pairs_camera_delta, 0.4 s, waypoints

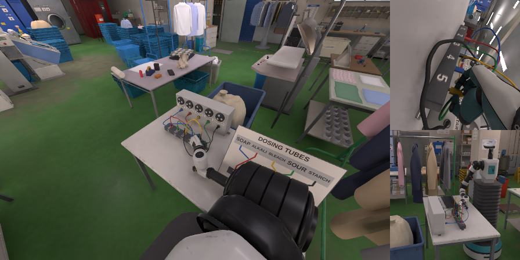R 43 62 858, 53 -27 81, -80 -47 37, 0, tips 15 37 105, 18 59 108, 6 46 62, -10 43 56, -22 42 51. Base. Head -49 44. Camera 1515, 1 -72 -70

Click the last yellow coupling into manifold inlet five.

position x=+1 y=+7 z=+9 rotation rx=-0.7 ry=+0.6 rz=-0.2 grip=-1 thumb thumb_x=+5 thumb_y=+21 thumb_z=-14 index index_x=+5 index_y=-23 index_z=-15 ring ring_x=+0 ring_y=+0 ring_z=+0 little little_x=+0 little_y=+0 little_z=+0 | base forward=+0 left=+0 turn_left=+0.0
